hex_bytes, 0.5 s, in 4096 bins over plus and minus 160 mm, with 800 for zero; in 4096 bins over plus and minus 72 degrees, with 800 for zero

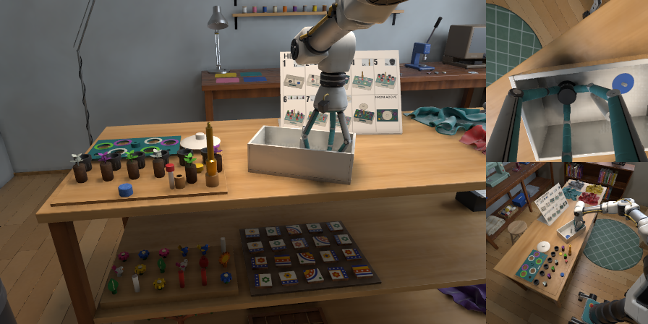R 214 375 833, 0 100 1, -56 -1 83, 30, tips 0 -22 198, 19 10 198, -18 10 198. Base. Camera 408, -1 41 91, 100 2 0

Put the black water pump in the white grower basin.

7D680E7517F87FB804D9D80081E7E87DC7F37E681C7F37E47FE7FC800
